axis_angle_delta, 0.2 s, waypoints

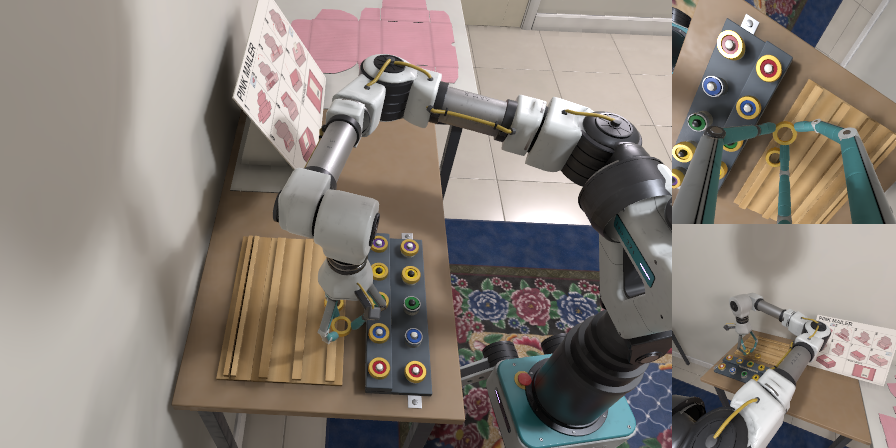R 564 -44 50, 1 0 -100, 99 -17 0, 30, tips 0 -20 198, 19 12 200, -18 12 199. Camera 651 394 907, -10 -61 -79, -99 14 2

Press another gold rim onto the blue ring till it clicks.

position: -10.6 2.2 1.2; rotation: -0.35 0.90 -0.27 0.1; gripper: 1.6; thumb: 0.0 2.8 -1.1; index: -3.7 -2.4 -1.9; middle: 3.6 -2.1 -1.7
